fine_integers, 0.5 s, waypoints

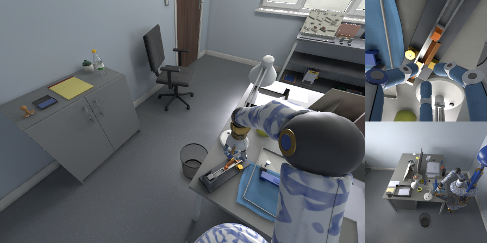R 478 193 129, 7 -11 -99, 50 87 -6, 26, tips 0 -21 147, 18 11 147, -18 10 147. Base. Head 31 46. Camera 9 193 764, 59 36 -72, 52 -85 0
47782,19279,12913,7758,29416,-1293,2560,0,-2121,14658,1802,1061,14655,-1758,1008,14660,0,0,0,5496,7991

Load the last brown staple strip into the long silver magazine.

48428,21361,7918,7477,30686,-7798,3200,0,-2421,14658,2101,1161,14655,-2058,1208,14660,4,-2,2,5492,7990
